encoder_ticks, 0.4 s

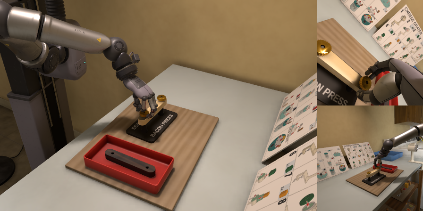R joints 169 47 12 121 -92 -52 76, 472 -253 94, 0 0 -100, 92 -39 -1, 34, tips 12 16 104, 20 62 105, 5 63 105, -8 34 55. Torso joints 666. Base. Camera 682 -906 559, -21 81 -54, 97 26 3
3971,2582,2188,3430,1001,1453,2916,34,12,16,104,20,62,105,5,63,105,-8,34,55,666,0,0,2048

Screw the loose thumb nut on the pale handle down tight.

3830,2909,2418,3305,1235,1405,1981,34,12,16,104,20,62,105,5,63,105,-8,34,55,666,0,0,2048
